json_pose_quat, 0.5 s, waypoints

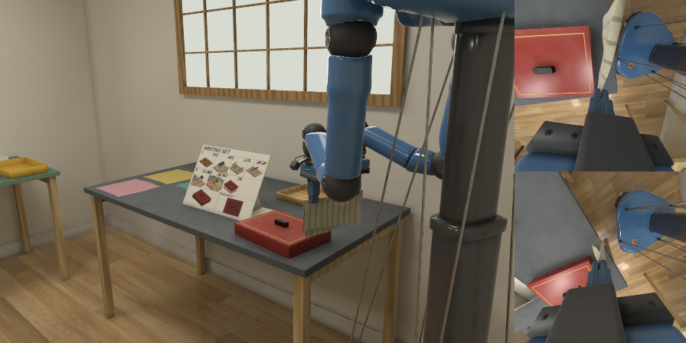R 399 -89 199, 0 1 -100, -100 0 0, 2. L 399 87 199, 0 0 -100, -100 0 0, 2. Base. Camera -760 899 654, 86 -45 -25, -46 -89 -2
{"right": {"position": [0.399, -0.089, 0.199], "rotation": [0.003, -0.706, 0.708, 0.001], "gripper": 0.002}, "left": {"position": [0.399, 0.087, 0.199], "rotation": [0.002, 0.708, -0.706, 0.001], "gripper": 0.002}, "base": [0.000, 0.000, 0.000]}

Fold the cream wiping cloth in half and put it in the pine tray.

{"right": {"position": [0.400, -0.088, 0.199], "rotation": [0.002, -0.706, 0.708, 0.001], "gripper": 0.005}, "left": {"position": [0.400, 0.088, 0.199], "gripper": 0.005}, "base": [0.052, -0.114, 0.217]}
